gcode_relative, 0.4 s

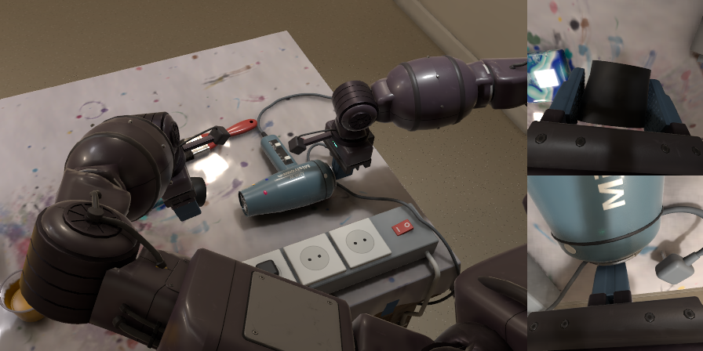R 693 21 49, 1 -1 -100, 100 0 1, 0. L 697 342 116, 4 -23 -97, -100 6 -6, 63. Camera 46 494 936, 59 -28 -76, -40 -92 3

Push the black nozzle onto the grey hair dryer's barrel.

T1 G91 G1 X0.0 Y-0.1 Z0.0 A0.0 B0.0 C0.0 S0.4
T2 G91 G1 X4.1 Y-52.0 Z-19.6 A-16.4 B3.6 C0.1 S53.4
